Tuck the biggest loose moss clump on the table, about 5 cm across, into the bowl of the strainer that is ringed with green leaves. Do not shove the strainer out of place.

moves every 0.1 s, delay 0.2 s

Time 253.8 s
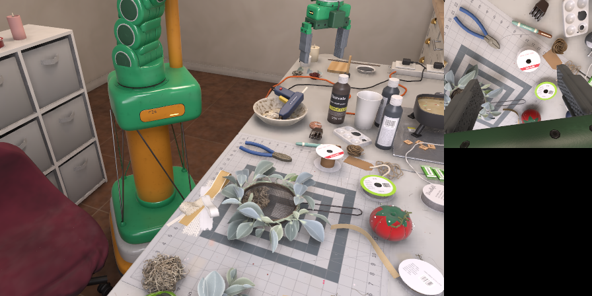C534 R565579471501600499593500536094e511480499

hold
R494501494
R485503485
R475505474
R467507467
R463508462
R463508461
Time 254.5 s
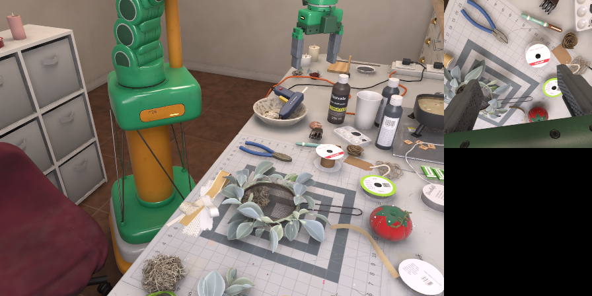C534 R554581461501600500593499536094e503480492

R463509461
R462510461
R462511462
R462512461
R463512461
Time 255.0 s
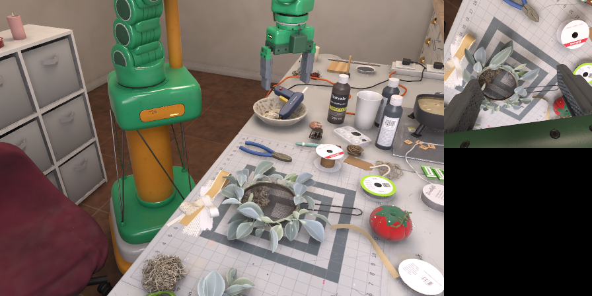C534 R533586440501600500593499536094e489482476

R464511461
R464512461
R463513461
R463513461
R465514462
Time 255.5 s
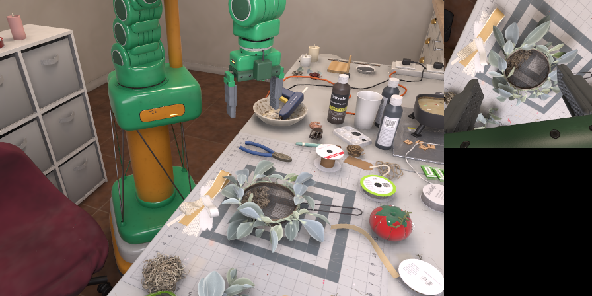C534 R513593418501600500593499536094e475487460

R464516461e476517469
R464517461500500501500
R466518461
R467518460
R467520461
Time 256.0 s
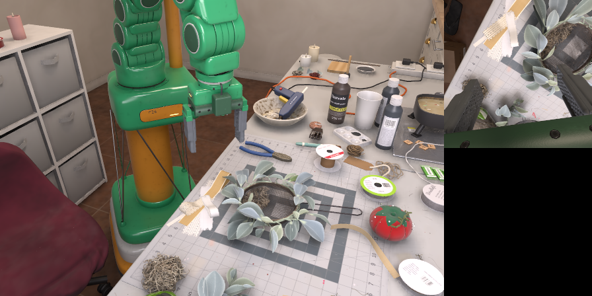C534 R495601400500600500593500536094e465494448

R468523461
R470524461499500500500
R472527463
R474533464
R479537466
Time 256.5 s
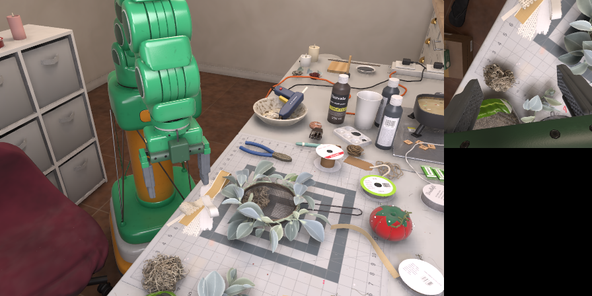C534 R475615377500600501593499536094e454510429

R486538473
R494532481
R499523490
hold
hold
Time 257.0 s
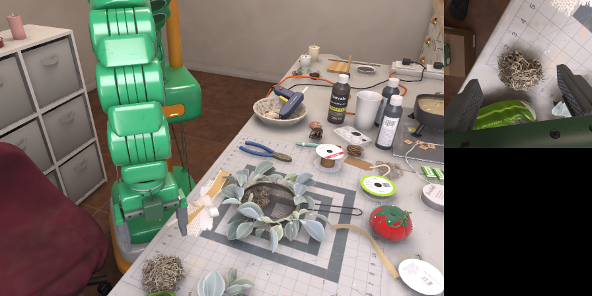C534 R468632365500600501593500536094e454526419

hold
R501501500500500500496
R501509497
R502517493
R503525492
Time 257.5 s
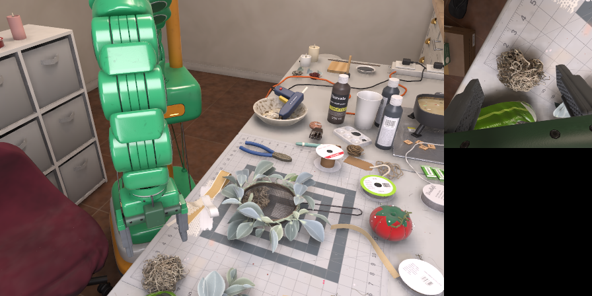C534 R468634364500600500593500536090e455528418

R503528493
R502526495
R501521497499500500480
R501517499
R501512500
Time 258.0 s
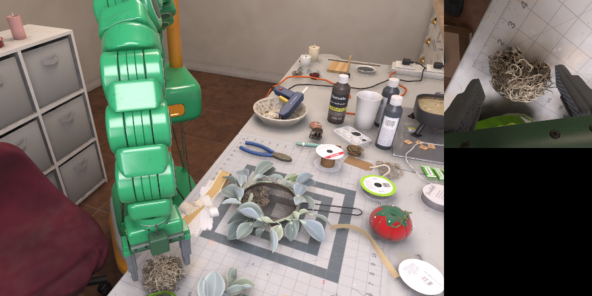C534 R469647361500600500593500536083e458539414

R500506500
hold
R500500500500500500460
R500500500500500500460
R500499500500500500471
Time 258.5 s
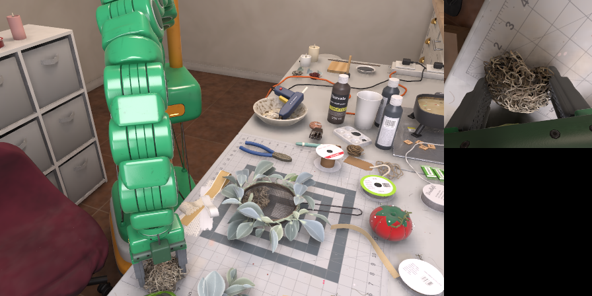C534 R469651361500600500593500536056e459542413

R500499500
hold
hold
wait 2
R501488501500495499500
R503475503500490499500
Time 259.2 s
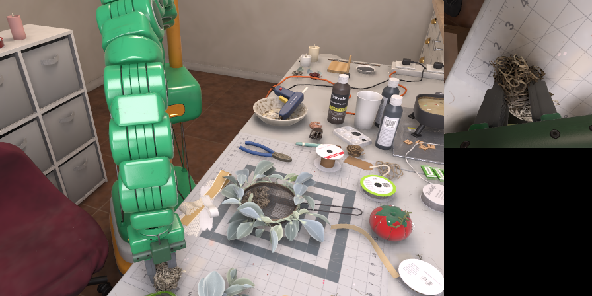C534 R469651361500600500593500536028e459541413

R510465507500489500500
R517460512500489500500
R524461518500489500500
R529467524501488500500
R533474528501488500500
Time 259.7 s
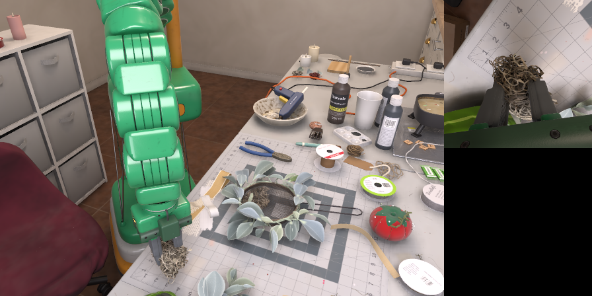C534 R475635364501600499586500552028e460526419

R535478528501489500500
R538484529501489500500
R539488531501489500500
R540492532501489500500
R541495531501489500500
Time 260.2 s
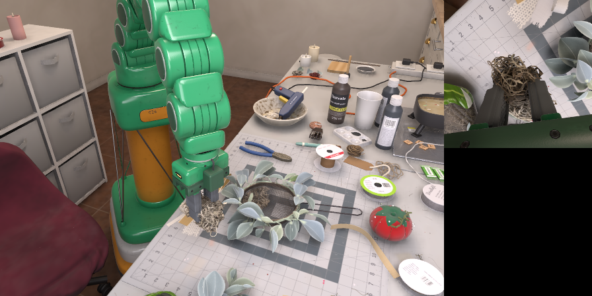C534 R495623379500600499573500569028e472515430

R540499531501489499500
R540503531500489499500
R539509531500490500500
R536514529501492500500
R528516522
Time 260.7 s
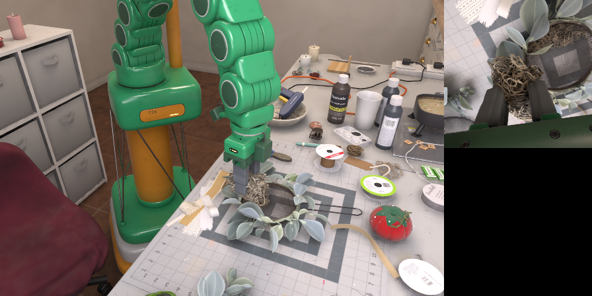C534 R517622396500600499557500582028e488512440

R519516515
R509510508500499499500
hold
hold
R500499499
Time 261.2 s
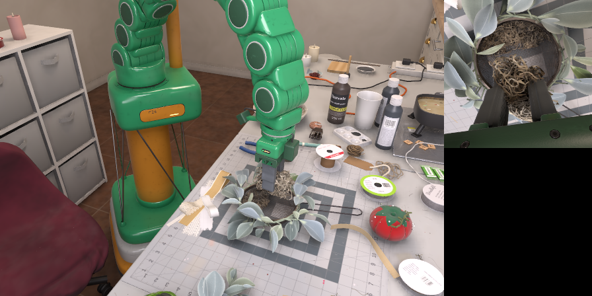C534 R528629405500600500552500586028e495516443

hold
R501499499
hold
R500499499
hold
